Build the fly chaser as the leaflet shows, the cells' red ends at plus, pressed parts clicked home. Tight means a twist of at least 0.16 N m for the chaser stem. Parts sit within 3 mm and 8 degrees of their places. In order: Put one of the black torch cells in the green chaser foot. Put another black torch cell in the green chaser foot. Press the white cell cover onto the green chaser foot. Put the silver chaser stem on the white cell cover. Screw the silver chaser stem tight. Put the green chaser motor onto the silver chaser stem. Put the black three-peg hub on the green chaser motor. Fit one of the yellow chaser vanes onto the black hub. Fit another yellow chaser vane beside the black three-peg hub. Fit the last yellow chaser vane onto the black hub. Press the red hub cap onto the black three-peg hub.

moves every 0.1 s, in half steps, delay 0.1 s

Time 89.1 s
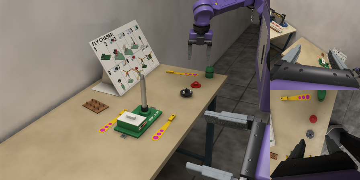C529 R565623542497599513598505481068e642568572 L520578346416507553546457578094e552507364

R565550628520472496500e617574456
R571556623523470496500e614560443
R573558616525470495500
R570558606523470494500
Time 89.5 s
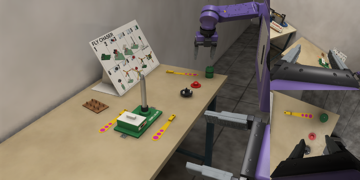C529 R576632563495597523600505500068e662580563 L520578346416507553546457578094e552507365

R562556586522474492500
R551552567519478495500
R533542543515484496500
R519534526510488497500
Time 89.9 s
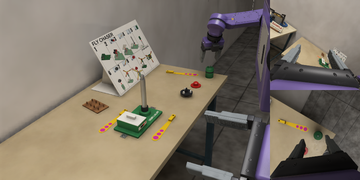C529 R586642576494594533599501514068e673583555 L520578346416507553546457578094e552507365

R507520512
R504510505
hold
hold
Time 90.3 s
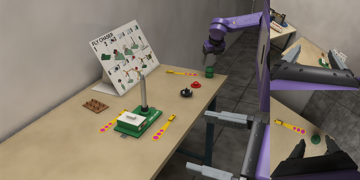C529 R587644578494593535599500517068e673583555 L520578346416507553545457578094e552507365

hold
R500512500
R498528501500502500500
R498548501
R500560500
